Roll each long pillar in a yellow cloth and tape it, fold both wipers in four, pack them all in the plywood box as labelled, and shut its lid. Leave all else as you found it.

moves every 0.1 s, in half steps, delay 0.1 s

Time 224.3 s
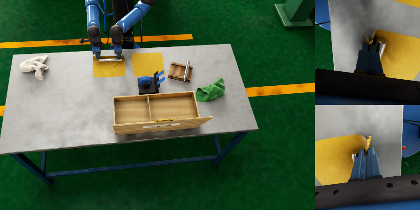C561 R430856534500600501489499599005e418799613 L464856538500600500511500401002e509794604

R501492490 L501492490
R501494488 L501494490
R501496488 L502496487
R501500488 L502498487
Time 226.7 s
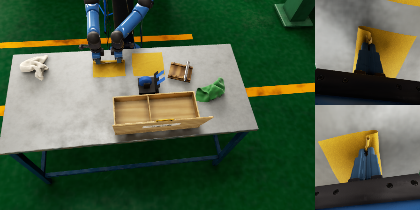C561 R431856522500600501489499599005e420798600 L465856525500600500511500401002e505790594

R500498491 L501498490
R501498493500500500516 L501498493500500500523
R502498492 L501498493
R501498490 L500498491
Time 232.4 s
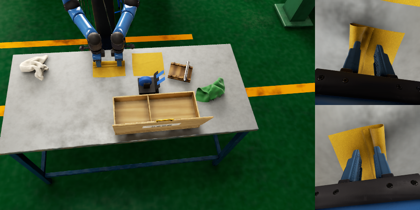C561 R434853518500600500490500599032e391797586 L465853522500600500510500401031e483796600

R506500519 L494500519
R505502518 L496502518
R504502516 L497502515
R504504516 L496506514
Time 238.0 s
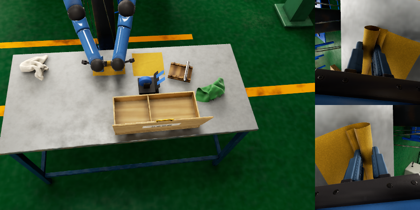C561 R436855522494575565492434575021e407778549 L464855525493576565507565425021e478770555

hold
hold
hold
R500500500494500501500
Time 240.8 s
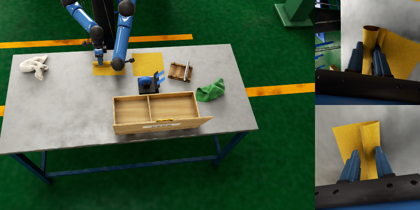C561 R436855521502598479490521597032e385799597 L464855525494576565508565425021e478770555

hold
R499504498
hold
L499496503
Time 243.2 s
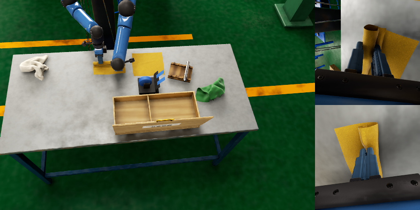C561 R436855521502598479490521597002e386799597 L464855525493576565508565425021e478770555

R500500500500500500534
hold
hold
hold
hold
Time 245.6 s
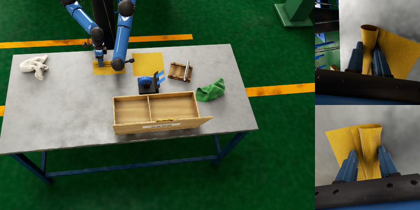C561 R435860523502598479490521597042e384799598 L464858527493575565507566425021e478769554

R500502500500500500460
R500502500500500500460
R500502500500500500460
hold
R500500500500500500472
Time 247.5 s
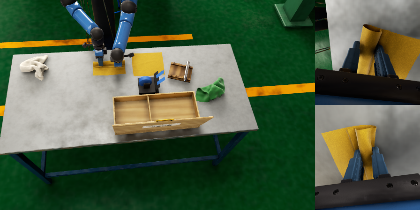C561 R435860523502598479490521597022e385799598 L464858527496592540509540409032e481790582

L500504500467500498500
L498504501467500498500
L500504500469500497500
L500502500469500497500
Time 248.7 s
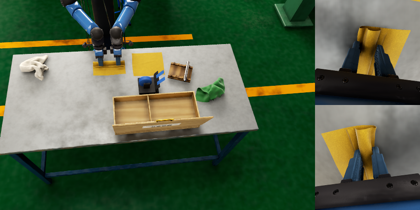C561 R435860523502598479490521597022e385799598 L464860527502598479510479403032e486799615

hold
hold
L500500500500500500468
hold
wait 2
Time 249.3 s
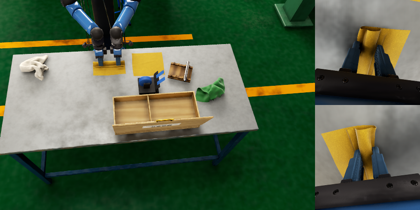C561 R435860523502598479490521597022e385799598 L464860526502598479510479403023e486799615

hold
hold
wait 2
R500496500504500500500 L501498502504500500500
R500494500509500500500 L499496503510500501500
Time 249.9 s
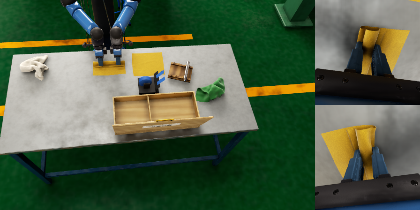C561 R435860523502598480490520597022e385799598 L464860526502598480510480403022e486798614

R499492503514500501500 L499496503517502502500
R499490503520502503500 L500496504522502502500
R499490503523500501500 L500494504522502502500
R499492503523500501500 L500494504522500502500
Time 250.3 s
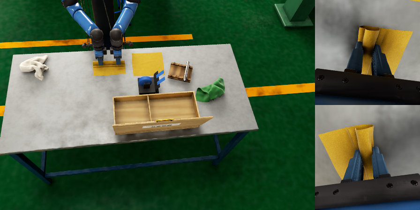C561 R435859524500600492489508599022e388798592 L464859527500600493510493401021e484798607

R499492503522500502500 L500494504522500502500
R500494504522500502500 L499494507523502501500
R498494505522502502500 L499494507524502503500
R499494503523500501500 L500494504522502504500
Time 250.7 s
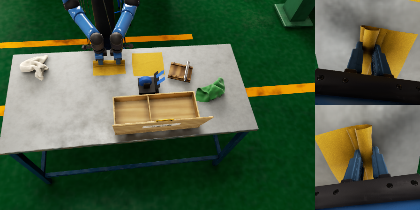C561 R435858525499600509489491599022e392797586 L463858528499600510510510401021e483796599

R499496503524500503500 L500494504522502504500
R498496505522500504500 L498496505522502502500
R498496505522500502500 L498496505522502502500
R500496504522500502500 L500494504522502504500
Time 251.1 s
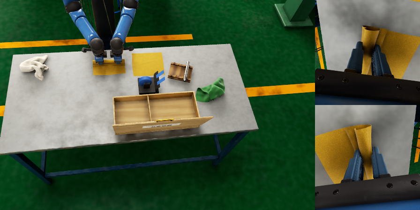C561 R435857526497596526490474596021e396794578 L463858529497596526510527404021e481793590

R500496504522500502500 L500494504522500504500
R499496503522500502500 L498496505522500504500
R499496503522500502500 L498496505522502502500
R499498503522500502500 L500496504522502502500
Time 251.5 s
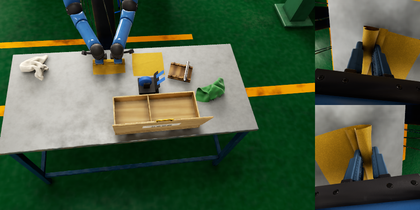C561 R435857527495591542490458590021e399791570 L463857530495590542509543410021e480789581

R500498504522500502500 L500496504522502504500
R500498504522500502500 L499498503522500504500
R499498503522500502500 L499498503522500504500
R499498503522500502500 L499498503522500502500
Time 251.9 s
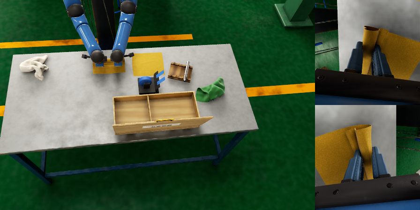C561 R435857527494582557491443582021e403786561 L463857531494582557508558419021e479783570

R499498503517500502500 L499498503517500502500
R499498503512500501500 L501498502513502502500
hold
R500498500502500499500 L500496500500500500500
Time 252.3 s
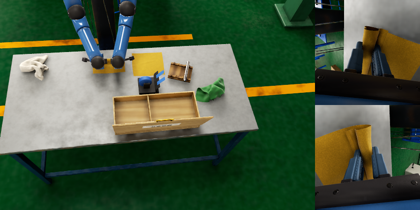C561 R435857528493575566492434574021e405782555 L463857531493574567507567426021e478777562

hold
hold
hold
hold
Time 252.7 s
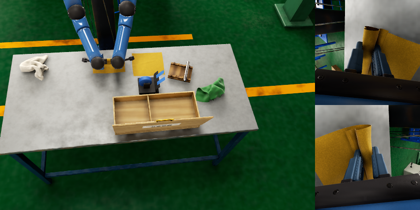C561 R435857528493575566492433574021e406782555 L463857531493574567508567426021e479777562

R500500500 L500500500
R500502500 L500502500
R499504498 L499502498
R501504497 L501502497
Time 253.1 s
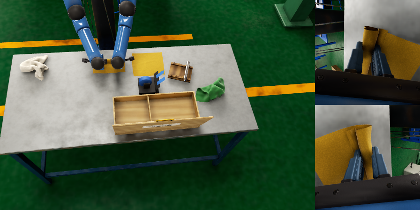C561 R435857528493574566492433574021e406782554 L463858531493574567508567426021e478776561

R500502496497500499500 L501502497498500501500
R500504496493500499500 L501504497494500501500
R499506498488500499500 L501506497488502499500
R499506498487500500500 L499508498486502499500
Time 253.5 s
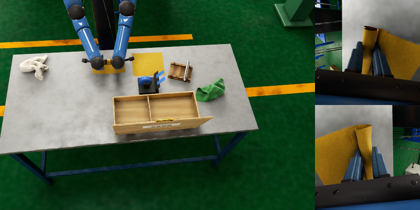C561 R435858527494578563491437577021e405783556 L463858530494577563508563423021e479778564

R499506498486500499500 L499508498487500500500
R501508497486500499500 L501508497485500501500
R501508497484500500500 L501510497484500500500
R501508497484500500500 L500510500486500499500
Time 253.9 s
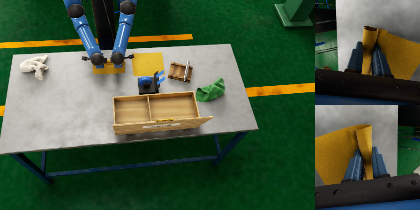C561 R435858526495584553491446584021e402787563 L463858529495584554509554416021e479784572

R500506500488500499500 L500508500489502501500
R500506500493500499500 L500508500492500502500
hold
R501506497498500501500
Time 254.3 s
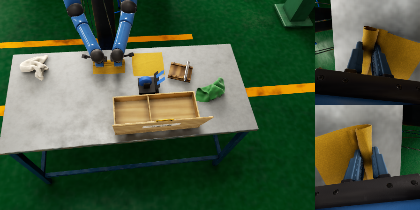C561 R435859526495587548491452587021e401789566 L463859529495587548509549413021e480787577

hold
hold
R499504498497500499500 L500506500498502501500
R501504497493500499500 L500506500494502501500
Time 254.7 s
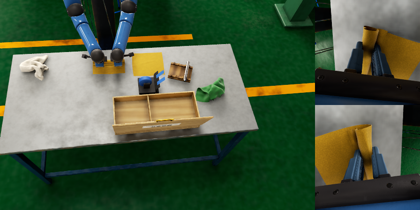C561 R435859526495588547490452587021e401790567 L463859529495588548509548413021e480787577

R501504497491500500500 L500504500491500500500
R502502499488500499500 L500504500488500499500
R500502500486500499500 L500504500487502500500
R500502500486500499500 L500502500487502500500
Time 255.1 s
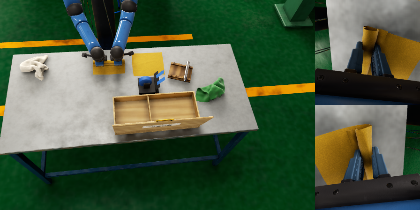C561 R435859526496592540490460591021e399792571 L463859529496592540509540409021e481790582

R500500500486500499500 L501502502487500500500
R500500500486500499500 L501502502487502500500
R500500500488500499500 L501502502488502499500
R499500498493500499500 L499502503493500499500
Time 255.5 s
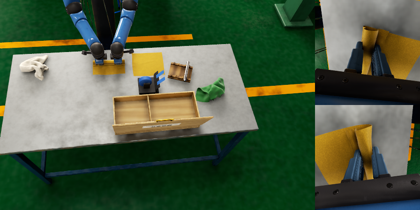C561 R435859526497595530490470595021e397794576 L463859529497595531510531405021e481793588

hold
L500502500
hold
hold
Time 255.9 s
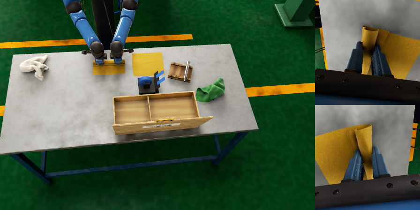C561 R435859526497596529490471595021e396794577 L463859529497595530510530405021e481793589

L501500502498502501510
R500498500498500501500
L501498502496502502500
L500496500494502501500
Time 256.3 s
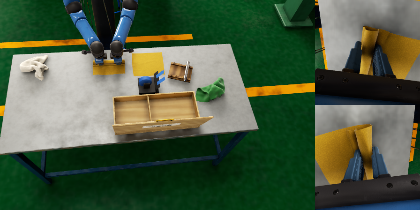C561 R435859526497596529490471595021e396794577 L463859529497596528510528405031e482793590

L500494500491500500500
L500492500488500499500
L500488500483500498500
L499486498478500498500
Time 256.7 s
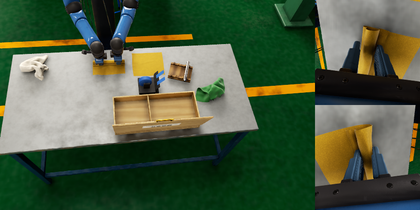C561 R435859526497596529490471595021e396794577 L464857529498598519510519402031e482795596

L498484501476500497497
L499484503476500497486
L499490507481500499500
L499496510488500499479
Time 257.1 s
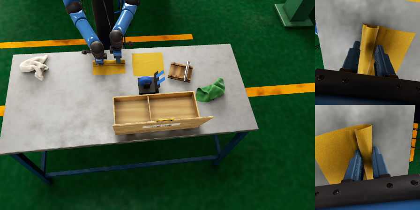C561 R435859526497596529490471595021e396794577 L463854529500600502510502401031e484797605

L499498512
L499500510
L498500505
hold
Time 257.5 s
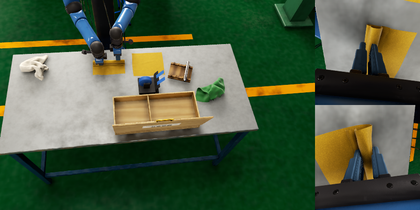C561 R435859526497596529490471595021e396794577 L463854531500600500510500400010e484798608

L501500502
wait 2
L500500500
hold
L500502500
L500504500
L500506500
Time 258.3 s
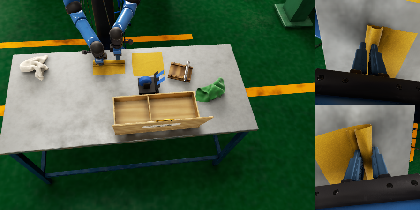C561 R435859526497596529490471595021e396794577 L463855531500600500510500400010e485798608

L500504500
L499504498
L499504498
L500504500
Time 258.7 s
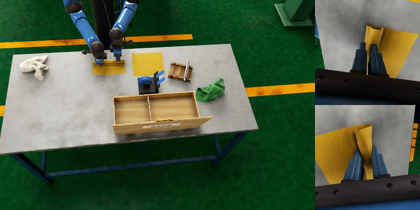C561 R435859526497596529490471595021e396794577 L463856531500600500510500400010e484798608

L500504500
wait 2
R502498499500500500510
R502498499500500500506
hold
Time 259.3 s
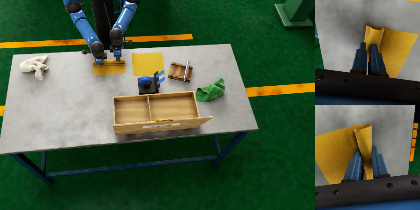C561 R435859526497596529490471595021e396794577 L463856531500600500510500400010e484798608

hold
R498498501498500501500
R498498501496500500504
R500496500492500498500
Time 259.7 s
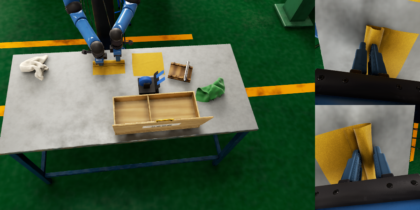C561 R435859526497596528490472596027e396795578 L463856531500600500510500400010e484798608

R501494497490500499500
R499492498487500500500
R500488500483500498500
R501484502478500498500
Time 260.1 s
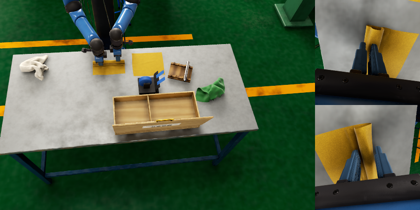C561 R435857525498598519490481598031e393796583 L463856531500600500510500400010e484798608

R498484501477500499500
R499488503478500498487
R499494507483500498500
R500496509490500499479
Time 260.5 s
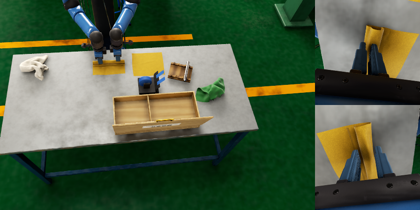C561 R435854526500600503490497599030e389798591 L463856531500600500510500400010e484798608

R500498509
R499502507
hold
R500502500
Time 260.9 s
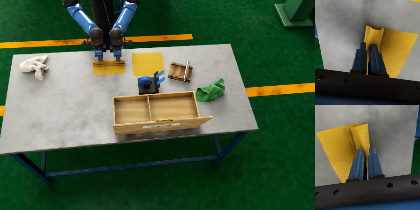C561 R435854528500600500490500599010e388798593 L463856531500600500510500400010e484798608

R500504500
R502506499
R502506499
R500506500
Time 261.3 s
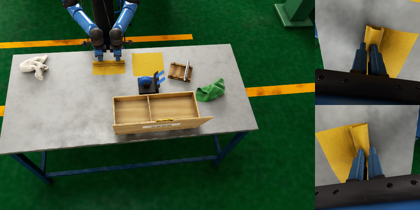C561 R435855528500600500490500599010e388798592 L463856531500600500510500400010e484798608

hold
R500502500
hold
hold
R501502497 L502502499
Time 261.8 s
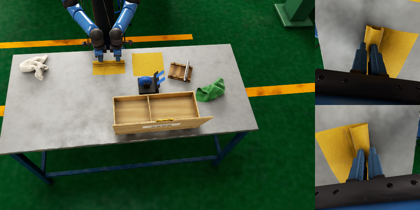C561 R435856528500600500490500599010e388798593 L463856531500600500510500400010e484798608

R500502496 L502502495
R501502493 L502502492
R501502490 L501502490
R501502488 L501502488
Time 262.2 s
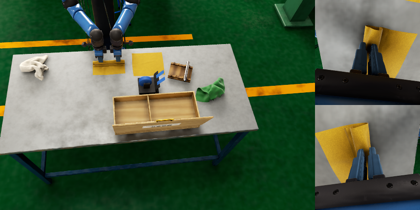C561 R435856526500600500490500599010e389798591 L463856530500600500510500401010e484798607

R501502488 L501502488
R501502488 L501502490
R501502490 L501502490
R501502490 L501502488
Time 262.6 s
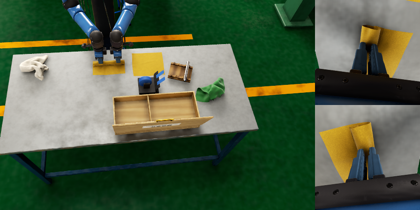C561 R435856524500600500490500599010e390798590 L464856527500600500510500401010e484797604

R501502488 L501502488
R501500488 L501502488
R501502488 L501502488
R501502488 L501502488
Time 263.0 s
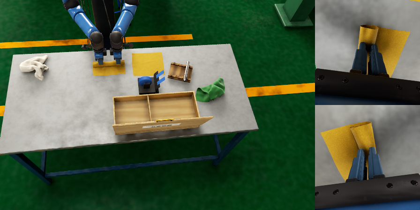C561 R436856522500600500489500599010e391797588 L464856525500600500510500400010e483797602

R501500488 L502502487
R501500488 L502502487
R502502487 L501502490
R502502487 L501502490
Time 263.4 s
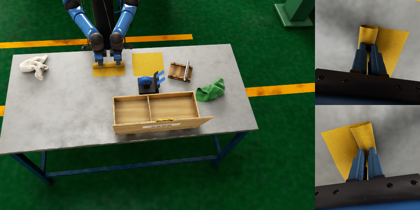C561 R436856519500600500490500599011e392797586 L464856523500600500510500400010e483796600

R501500490 L502502487
R501500490 L501502490
L501502493
R500502496
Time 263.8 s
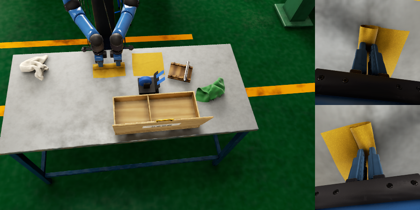C561 R436856518500600500489500599010e393796585 L464856521500600500510500400010e483796598

hold
hold
hold
R500492500 L500490500
R500484500500500500503 L502480499
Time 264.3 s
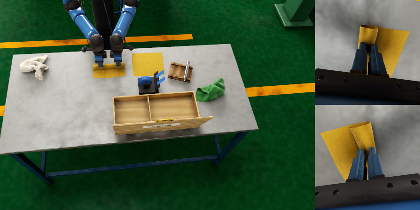C561 R436856517500600500489500599010e393796585 L464856521500600500510500400010e483796598

R500480500500504500500 L506476499499500503500
R501480502500508500510 L516478500500500504500
R501484502500518500500 L530484502499500507500
R504490503500528500518 L546488500499500507500
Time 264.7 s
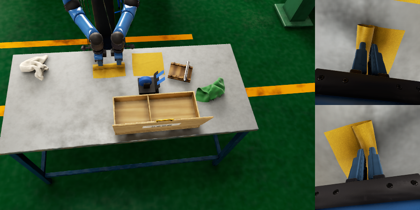C561 R436852517500600500494500600016e393796585 L467851520497600500510500400010e484796599

R505494502500532500500 L556492499499500507500
R505494504500532500508 L560492497499500507516
R505496504500532500500 L557492496500500509500
R506498506500532500507 L555490493499500510539
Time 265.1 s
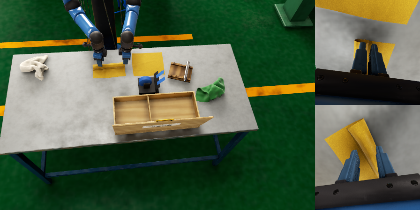C561 R437851518500600500518500598036e393797585 L479849520491600500510500400010e488796600

R507498505500530500500 L553488492498500513500
R507498505500530500505 L548488492498500513540
R506500503500532500500 L533492494499500510528
R506500503500532500505 L516496496499500507500
